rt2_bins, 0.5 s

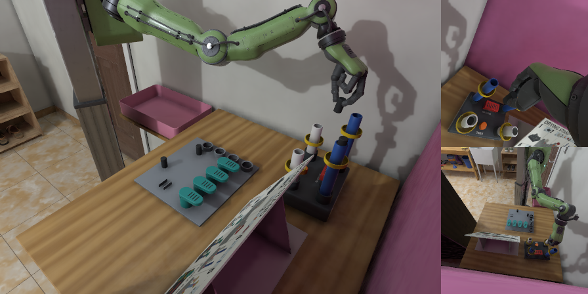R 525 -682 316, -11 -9 -99, 38 -92 4, 13, tips 15 32 124, 23 60 125, 6 59 126, -10 43 56. Base. Camera -30 -1159 662, 31 73 -61, 92 -39 0

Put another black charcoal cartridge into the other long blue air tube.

0 165 118 126 126 105 147 255 128 128 128 128 128 128 128 128 128 128 128 128 128 128 128
